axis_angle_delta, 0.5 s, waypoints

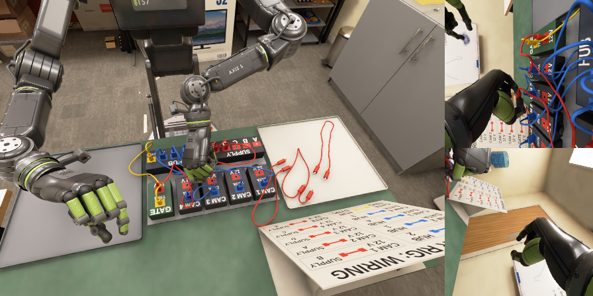R 733 -122 246, 81 34 -48, -1 82 57, 13, tips 15 27 124, 15 67 125, 6 43 74, -10 41 66, -22 39 59. L 596 70 118, 37 47 -80, -75 66 4, 2, tips 18 -34 106, 18 -57 108, 6 -45 63, -10 -42 56, -22 -42 51. Base. Camera 848 23 625, -54 16 -82, 21 98 5

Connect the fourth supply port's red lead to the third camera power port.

right position: 0.0 0.0 0.0; gripper: 1.3; thumb: 0.0 0.0 0.0; index: 0.0 0.0 0.0; middle: 0.0 0.0 0.0; ring: 0.0 0.0 0.0; little: 0.0 0.0 0.0
left position: 0.8 0.1 1.9; rotation: -0.57 0.42 0.71 21.2; gripper: 0.0; thumb: 0.0 -0.6 -0.3; index: 0.1 0.6 -0.4; middle: 0.0 0.0 0.0; ring: 0.0 0.0 0.0; little: 0.0 0.0 0.0
base: 0.0 0.0 0.0
